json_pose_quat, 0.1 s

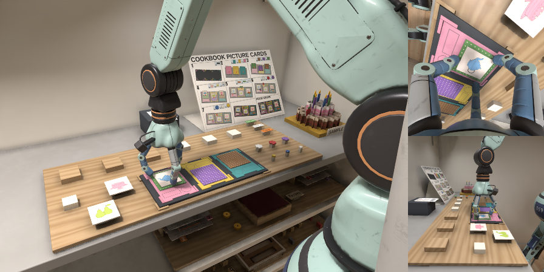R 447 5 47, -1 0 -100, 97 -26 0, 70, tips 0 -43 147, 37 21 146, -37 21 146. Base. Camera -57 387 460, 62 -65 -44, -71 -70 2
{"arm": {"position": [0.447, 0.005, 0.047], "rotation": [0.001, -0.793, -0.609, 0.002], "gripper": 0.070, "thumb": [0.000, -0.043, 0.147], "index": [0.037, 0.021, 0.146], "middle": [-0.037, 0.021, 0.146]}, "base": [0.000, 0.000, 0.000]}

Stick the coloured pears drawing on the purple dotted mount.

{"arm": {"position": [0.447, 0.019, 0.074], "gripper": 0.069, "middle": [-0.036, 0.021, 0.146]}}
